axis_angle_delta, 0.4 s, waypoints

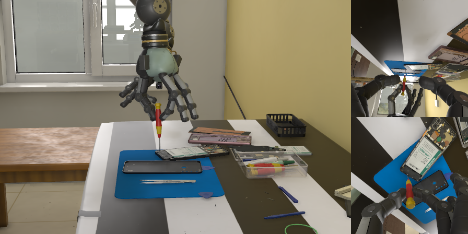R 335 75 801, 4 -11 -99, 85 -51 9, 5, tips 0 -12 144, 23 78 145, 0 11 146, -23 78 145. L 348 270 788, 0 -71 -71, 100 0 0, 29, tips 0 24 129, 23 -102 129, 0 -23 131, -23 -103 129. Base. Camera 321 -1054 1051, 4 97 -22, 100 -4 0

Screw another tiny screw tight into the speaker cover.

right position: -0.1 0.1 -0.3; rotation: 0.01 -0.01 -1.00 53.4; gripper: 0.0; thumb: 0.0 1.8 -0.8; index: 0.0 0.0 0.0; middle: 0.0 -2.9 -1.6; ring: 0.0 0.0 0.0
left position: 0.0 0.0 0.0; rotation: 0.99 -0.10 0.03 0.1; thumb: 0.0 0.0 0.0; index: 0.0 0.1 0.1; middle: 0.0 0.0 0.0; ring: 0.0 0.0 0.0
base: 0.0 0.0 0.0
